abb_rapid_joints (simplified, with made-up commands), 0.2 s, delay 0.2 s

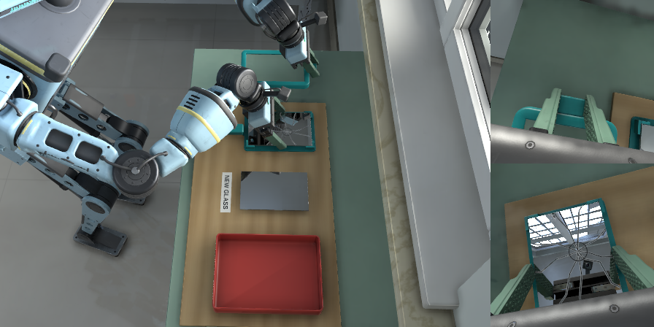R joints 105 7 -72 80 -136 81 51, 642 41 811, 50 16 -85, 29 -96 -1, 104. L joints 104 34 -63 89 -135 90 61, 681 235 841, 50 13 -85, 27 -96 0, 31. Torso joints 302. Base. Camera 795 -743 1900, -16 51 -85, 95 30 0
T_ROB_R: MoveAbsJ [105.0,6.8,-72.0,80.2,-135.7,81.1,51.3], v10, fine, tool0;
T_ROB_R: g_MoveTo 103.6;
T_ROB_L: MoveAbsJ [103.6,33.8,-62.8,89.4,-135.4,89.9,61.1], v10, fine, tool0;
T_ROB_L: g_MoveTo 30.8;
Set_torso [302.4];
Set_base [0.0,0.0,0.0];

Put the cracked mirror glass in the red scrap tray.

T_ROB_R: MoveAbsJ [106.0,7.4,-71.2,81.1,-134.6,82.3,50.9], v20, fine, tool0;
T_ROB_R: g_MoveTo 99.6;
T_ROB_L: MoveAbsJ [103.6,33.8,-62.8,89.4,-135.4,90.0,61.1], v10, fine, tool0;
T_ROB_L: g_MoveTo 0.0;
